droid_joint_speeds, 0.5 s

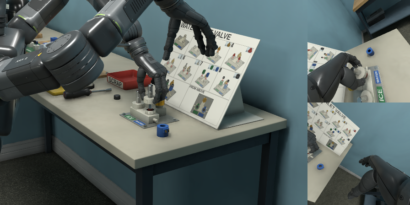R joints 125 48 -80 89 -85 85 -158, 541 -221 282, 0 0 -100, 92 38 0, 96, tips 15 -12 123, 21 106 124, 4 106 125, -13 107 122, -28 104 102. L joints 144 25 -137 110 108 -24 26, 493 50 82, -1 1 -100, -70 71 1, 34, tips 15 -21 124, 24 -70 125, 6 -70 125, -10 -42 56, -22 -42 51. Torso joints 197. Camera 261 -1452 564, 15 94 -31, 99 -16 1

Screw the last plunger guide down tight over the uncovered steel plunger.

[0.00, 0.00, 0.00, 0.00, 0.00, 0.00, 0.00, 0.00, 0.000, 0.000, 0.000, 0.000, 0.000, 0.000, 0.000, 0.000, 0.000, 0.000, 0.000, 0.000, 0.000, 0.000, 0.000, -0.19, 0.07, 0.09, 0.02, -0.36, -0.03, 0.24, 0.80, 0.000, 0.000, 0.000, 0.000, 0.000, 0.000, 0.000, 0.000, 0.000, 0.000, 0.000, 0.000, 0.000, 0.000, 0.000, 0.001]
